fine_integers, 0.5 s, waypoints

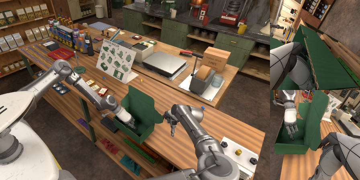R 673 -190 148, -16 9 -98, 51 86 -1, 73, tips 9 -10 133, 16 110 135, 6 47 80, -11 43 71. L 621 59 12, 40 -3 -92, 3 100 -2, 75, tips 9 11 133, 15 -113 134, 7 -47 80, -11 -44 72. Base. Camera 101 -423 935, 58 48 -65, 64 -77 0
67264,-19018,14790,-7777,-28607,-609,7260,878,-1006,13272,1624,11021,13489,621,4727,8006,-1061,4340,7091,62085,5900,1191,300,27300,-347,7546,858,1136,13259,1501,-11336,13362,660,-4723,8034,-1084,-4352,7152,0,0,0

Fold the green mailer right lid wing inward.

61240,-14931,14790,-9522,-30701,438,7249,914,-1011,13275,1655,11287,13395,619,4733,8005,-1084,4339,7130,61957,6053,-9,342,27408,-162,6043,951,693,13432,2328,-10628,13653,661,-4724,8040,-1083,-4351,7159,47,-5,7
